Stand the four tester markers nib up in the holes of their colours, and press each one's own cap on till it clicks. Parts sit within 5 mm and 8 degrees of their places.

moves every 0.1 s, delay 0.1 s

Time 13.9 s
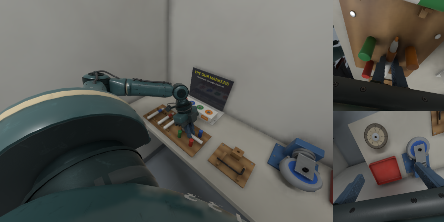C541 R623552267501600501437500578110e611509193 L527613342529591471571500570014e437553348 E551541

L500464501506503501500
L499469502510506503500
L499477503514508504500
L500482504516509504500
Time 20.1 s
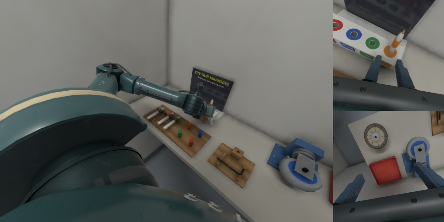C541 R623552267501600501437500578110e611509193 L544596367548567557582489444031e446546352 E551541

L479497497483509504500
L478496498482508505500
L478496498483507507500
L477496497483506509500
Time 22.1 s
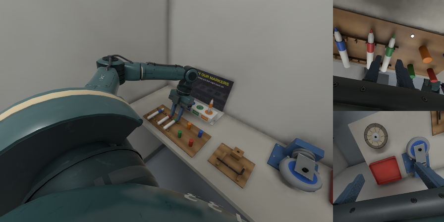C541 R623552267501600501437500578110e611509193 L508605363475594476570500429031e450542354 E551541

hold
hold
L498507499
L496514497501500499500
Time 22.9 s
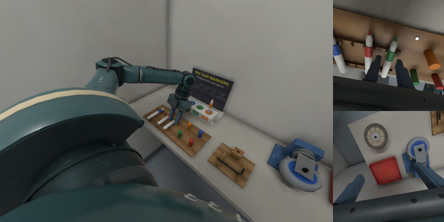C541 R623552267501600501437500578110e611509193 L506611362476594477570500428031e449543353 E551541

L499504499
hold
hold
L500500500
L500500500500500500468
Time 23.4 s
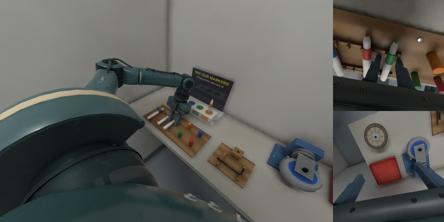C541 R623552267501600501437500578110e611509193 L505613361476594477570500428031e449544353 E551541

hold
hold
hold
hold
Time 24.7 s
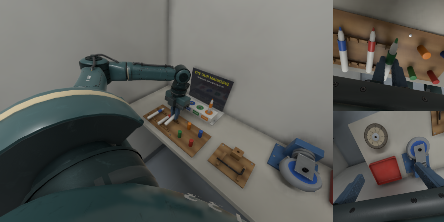C541 R623552267501600501437500578110e611509193 L507603363494600494570500428014e438540350 E551541

L512483507513500486500
L514485507513500487500
L517486508513500487500
L519488508513500486500
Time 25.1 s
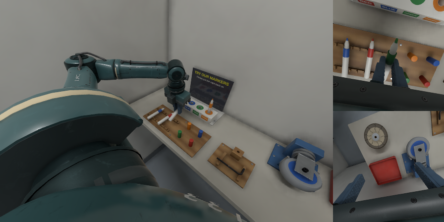C541 R623552267501600501437500578110e611509193 L512596366513598513570500429014e431538347 E551541

L519490509513500486500
L520491509513500486500
L521492509513500487500
L521493509513500487500
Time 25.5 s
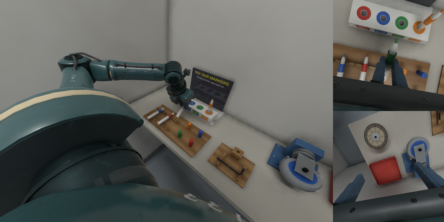C541 R623552267501600501437500578110e611509193 L520591369532589532570500429014e428538346 E551541

L521494510513500486500
L520495511513500486500
L519495511513500486500
L519495511513500486500
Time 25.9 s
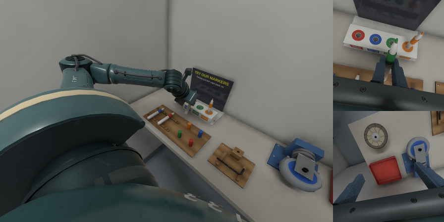C541 R623552267501600501437500578110e611509193 L529589374548574548570500429014e428539346 E551541

L519496512513500487500
L518497514513499487500
L517498514513499487500e510505505
L516499515512500488500
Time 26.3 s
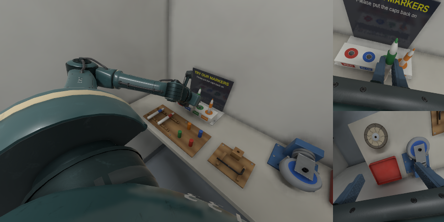C541 R623552267501600501437500578110e611509193 L536587378559556558570500429014e431542347 E551541

L516499514510501489500
L509501509506500493500
L503500504
hold
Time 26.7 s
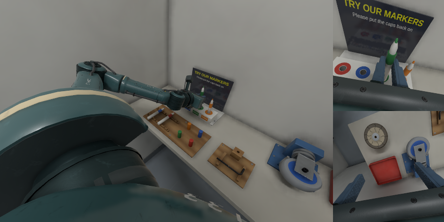C541 R623552267501600501437500578110e611509193 L543587384567535566570499429014e435544349 E551541

hold
hold
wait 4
L502503503501500500500
L505506506
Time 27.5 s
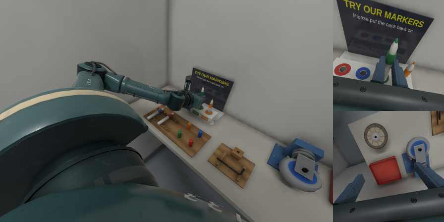C541 R623552267501600501437500578110e611509193 L543587385567534566571499429014e435545349 E551541

L506509506501500500500
L504509504
L502509502
L500509501
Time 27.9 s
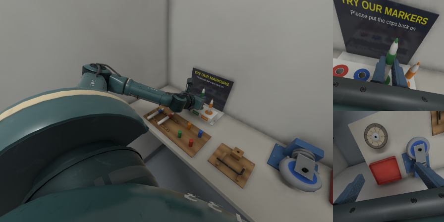C541 R623552267501600501437500578110e611509193 L545590387567533567571500429014e438546350 E551541

L500513500
L500517500
L500518500
L500516500
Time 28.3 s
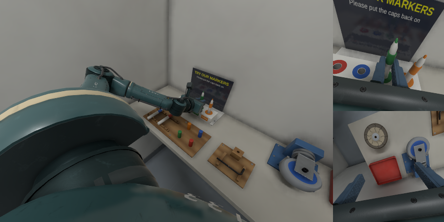C541 R623552267501600501437500578110e611509193 L545596387567533567571500429014e439548350 E551541

L500510500
hold
hold
L500500499500500500517
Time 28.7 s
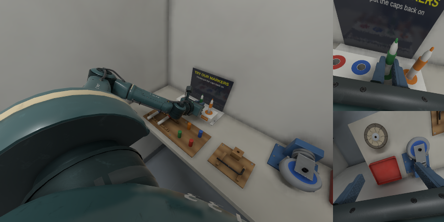C541 R623552267501600501437500578110e611509193 L545600387567533567571500429014e440550350 E551541

hold
hold
hold
L499499499500500501500
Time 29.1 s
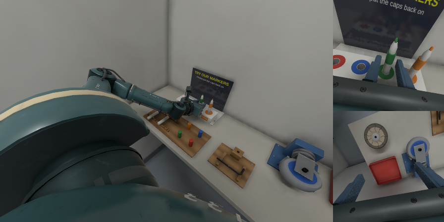C541 R623552267501600501437500578110e611509193 L545600387567533567571500429031e440550350 E551541

L492497494496500504500
L485496489492500508500
L481496487489500511500
L481497489487500514500
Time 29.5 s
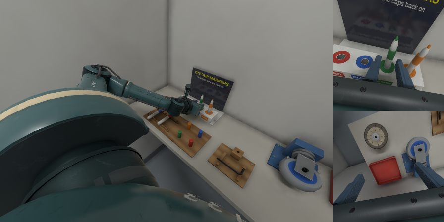C541 R623552267501600501437500578110e611509193 L541599384564543564571501429031e437547349 E551541

L481497491487500514500
L480497492486500514500
L479497494486500515500
L480497494486500515500
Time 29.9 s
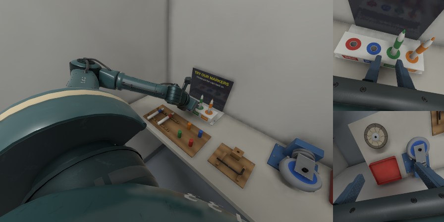C541 R623552267501600501437500578110e611509193 L532597380552567553571501429031e432542348 E551541

L479497494486500514500
L478497494485500514500
L478496495485500515500
L479496495486500515500
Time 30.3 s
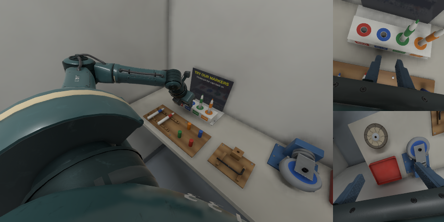C541 R623552267501600501437500578110e611509193 L523596378536585537570501429031e430539347 E551541

L478496495486500514500
L478495494486500514500
L478495494486500514500
L478497494486500515500
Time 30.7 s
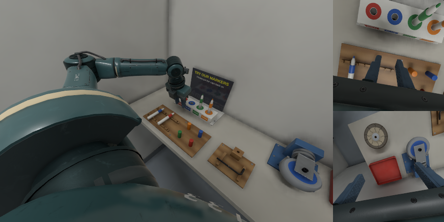C541 R623552267501600501437500578110e611509193 L514594375518597518570501429031e431538347 E551541

L477500495486500515500
L477503495486500514500
L480508495486500514500e513499506
L483513495486500515500e518499508
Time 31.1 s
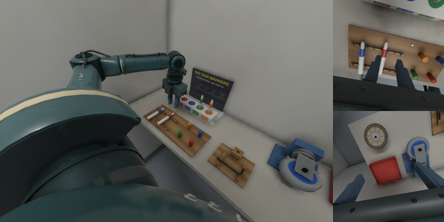C541 R623552267501600501437500578110e611509193 L505594373497600497570500428031e435538349 E551541

L488516496486500515500
L492518496487500514500
L495520496488500513500
L497520497490500511500
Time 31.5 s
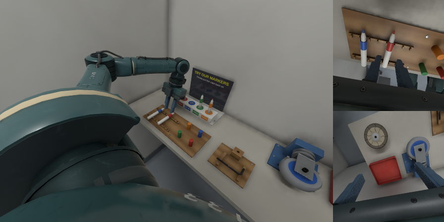C541 R623552267501600501437500578110e611509193 L500601371477595477570500428031e444538352 E551541

L498513499494500506500
hold
hold
L500500500
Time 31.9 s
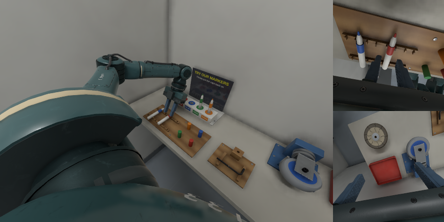C541 R623552267501600501437500578110e611509193 L499605370470590470570500428031e450541354 E551541

hold
hold
L498507498
L496514497501500500500
L495516496
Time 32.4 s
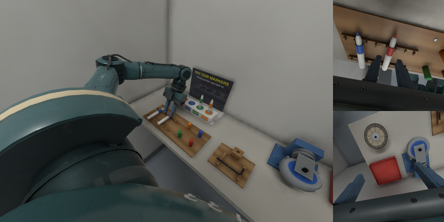C541 R623552267501600501437500578110e611509193 L499607370470591470570500428031e450541354 E551541

L496514496
L497511497
L497508498
L498504498
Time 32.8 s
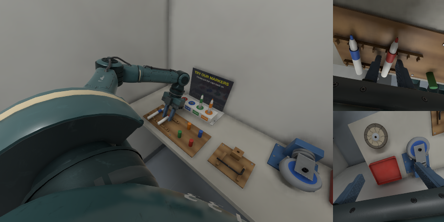C541 R623552267501600501437500578110e611509193 L497613369470591471570501428031e449543353 E551541

hold
hold
hold
L500500501500500500468
hold
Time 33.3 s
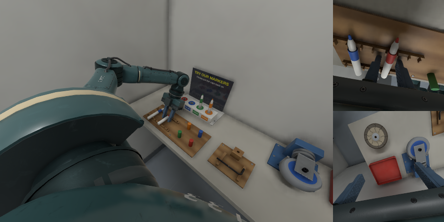C541 R623552267501600501437500578110e611509193 L497613368470591471570501428031e448543353 E551541

hold
hold
hold
hold
L501495500502500498500
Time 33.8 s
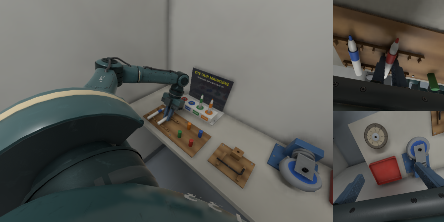C541 R623552267501600501437500578110e611509193 L497613368470591471570501428014e448543353 E551541

L501486501505499496500
L502479502509498493500
L503479503512498490500
L504481505513498488500
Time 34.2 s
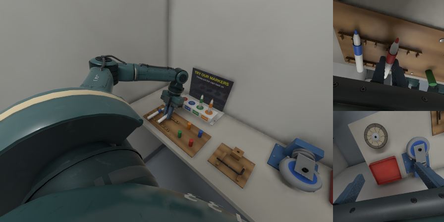C541 R623552267501600501437500578110e611509193 L497608369475594477571502429014e444541352 E551541

L505482506514498488500
L506482508514497488500
L508483510514497488500
L509485512514498489500
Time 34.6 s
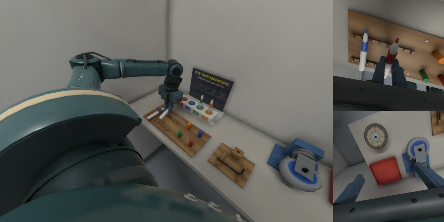C541 R623552267501600501437500578110e611509193 L499600371493600497574504432014e433538348 E551541

L510486514515498489500
L511487516515498488500
L512489517514498488500
L513491517514497488500
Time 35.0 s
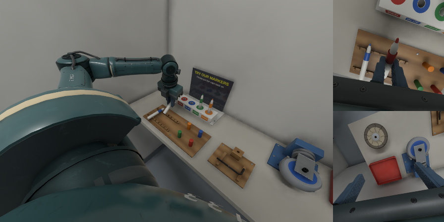C541 R623552267501600501437500578110e611509193 L503594377509598519577505436014e427537345 E551541

L514493518515497488500
L514494519515498488500
L513495519514498488500
L513495519514498488500
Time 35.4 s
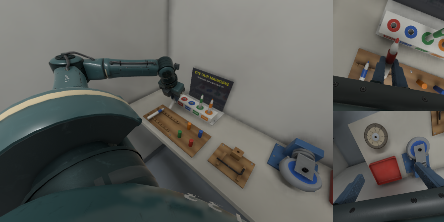C541 R623552267501600501437500578110e611509193 L509591385524589540580505440014e424537343 E551541

L514495518515498488500
L514496518515497488500
L513497518515497488500
L513497518515498488500
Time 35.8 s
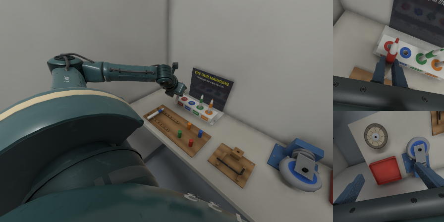C541 R623552267501600501437500578110e611509193 L515589393536573558583503444014e423537343 E551541

L513498518515498489500
L513499518514498489500
L514500517512498490500
L511501513509498493500
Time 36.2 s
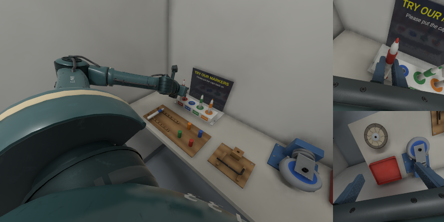C541 R623552267501600501437500578110e611509193 L520588401545552573585501447014e425539344 E551541

L506501507505499496500
hold
L499499500
hold
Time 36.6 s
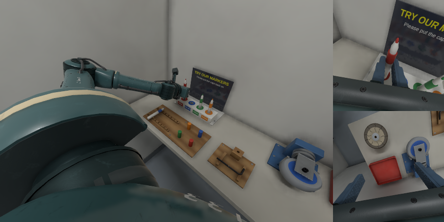C541 R623552267501600501437500578110e611509193 L523588404547542578586500448014e428541346 E551541

L501501502
L504504506
L505507507
L503508506e506499504
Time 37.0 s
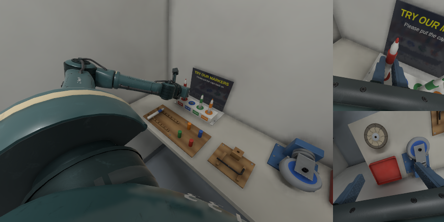C541 R623552267501600501437500578110e611509193 L524589405547542577586500448014e429541346 E551541

L501509504
L501508502
L500512500
L500515500
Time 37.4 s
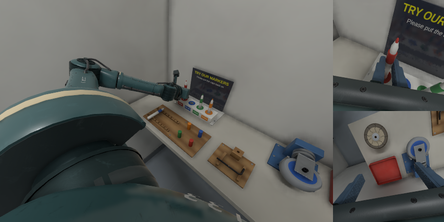C541 R623552267501600501437500578110e611509193 L525593407547542577586500448014e432542347 E551541

L500518500
L500517500
L500513500
hold
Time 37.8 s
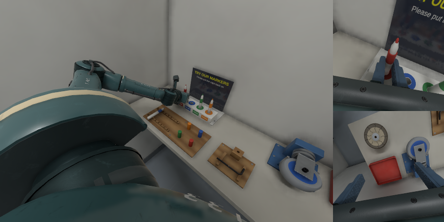C541 R623552267501600501437500578110e611509193 L525599407547542577586500448014e434543348 E551541

hold
hold
L499500500500500501517
hold
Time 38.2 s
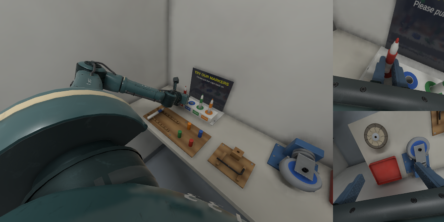C541 R623552267501600501437500578110e611509193 L525601407547542578586500448014e434544348 E551541

L500500500500500500500
hold
hold
hold
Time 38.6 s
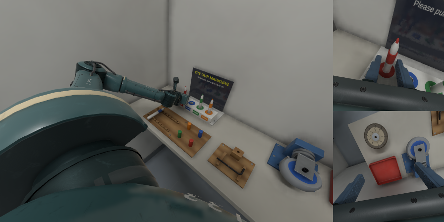C541 R623552267501600501437500578110e611509193 L525601407547542578586500448031e434544348 E551541

L496498495498500502500
L491495487494501505500
L486493483490502508500
L484493483487502510500
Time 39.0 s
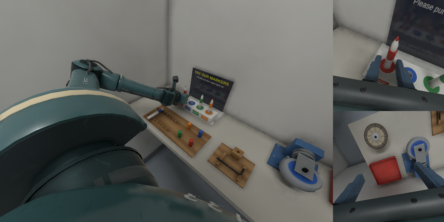C541 R623552267501600501437500578110e611509193 L522600404545549574585501447031e432543347 E551541

L483495485485503512500
L482496486484503513500
L481495487485503512500
L480495487485503512500
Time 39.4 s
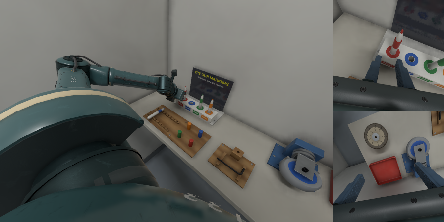C541 R623552267501600501437500578110e611509193 L515597397537571560583504444031e426539344 E551541

L480496488484503512500
L479496488484503513500
L479495489485503513500
L478495488485503512500
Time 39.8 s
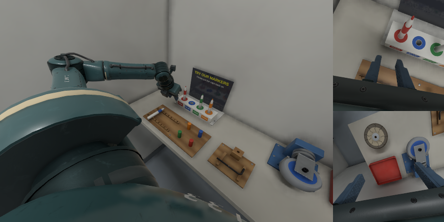C541 R623552267501600501437500578110e611509193 L506595392525588541579505439031e423537343 E551541

L479495488484502512500
L478495488484502513500
L478496489485503513500
L477498489485503512500
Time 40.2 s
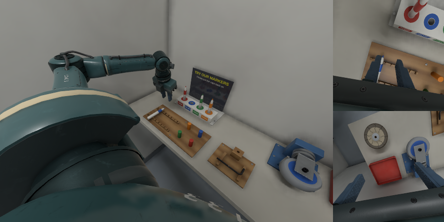C541 R623552267501600501437500578110e611509193 L497593387510598519576505435031e424537343 E551541

L478504489485502512500
L481510489485502513500
L485515491485503513500
L489518493485503512500
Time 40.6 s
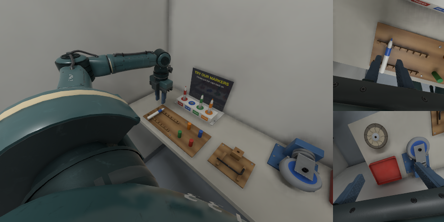C541 R623552267501600501437500578110e611509193 L488595382493600497573503431031e427537345 E551541

L492521495486502511500
L496522496488502510500e524503511
L498518497491502508500
hold
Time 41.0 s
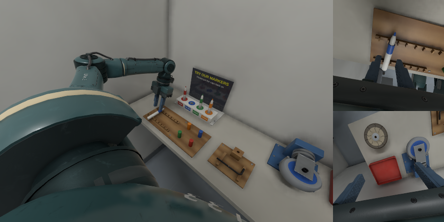C541 R623552267501600501437500578110e611509193 L486604380477595478570500428031e436539350 E551541

L499502500
hold
hold
L499508499
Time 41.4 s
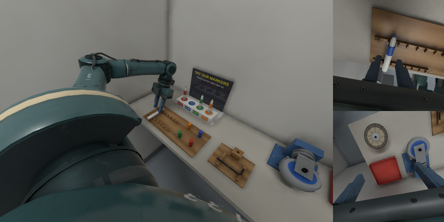C541 R623553267501600501437500578110e611509193 L485606380475594476569500428031e439539351 E551541

L497515497501499499500
L496517497
L496514497
L498511497
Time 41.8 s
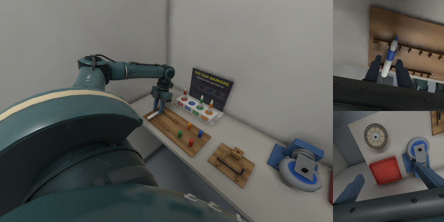C541 R623553267501600501437500578110e611509193 L484611379476594477570500429031e438540350 E551541

L498508498
L499505499
hold
hold
